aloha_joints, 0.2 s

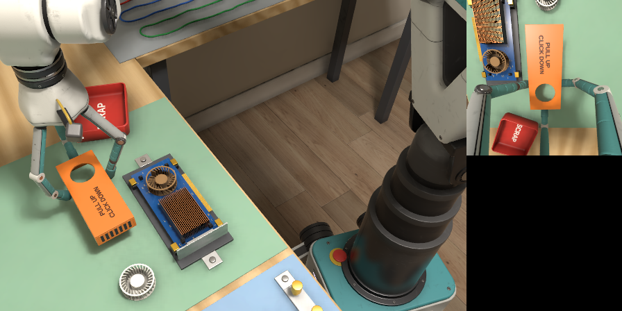R joints 89 35 -80 110 86 -98 86, 586 -94 45, -1 0 -100, 97 -22 -1, 60, tips 0 -36 198, 34 20 199, -28 17 198. Torso joints 252. Camera 488 399 630, -18 -61 -77, -96 27 0
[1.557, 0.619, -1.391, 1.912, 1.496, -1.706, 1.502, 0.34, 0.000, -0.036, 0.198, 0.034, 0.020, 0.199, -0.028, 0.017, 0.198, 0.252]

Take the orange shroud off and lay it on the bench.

[1.517, 0.619, -1.415, 1.902, 1.440, -1.668, 1.488, 0.26, 0.000, -0.004, 0.189, -0.006, -0.009, 0.183, 0.008, -0.005, 0.184, 0.252]
